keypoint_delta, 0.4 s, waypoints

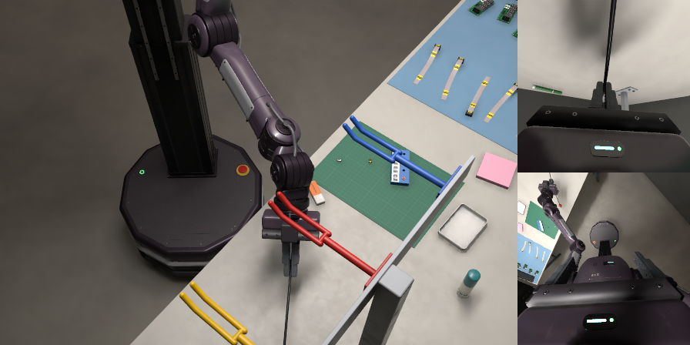R -345 385 804, 0 100 0, -100 0 1, 110. L 15 1088 487, -3 76 -64, 99 -5 -10, 4. Camera 2026, -4 83 55, 100 5 0

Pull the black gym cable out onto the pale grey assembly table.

R500500500 L496557501493500501502498499
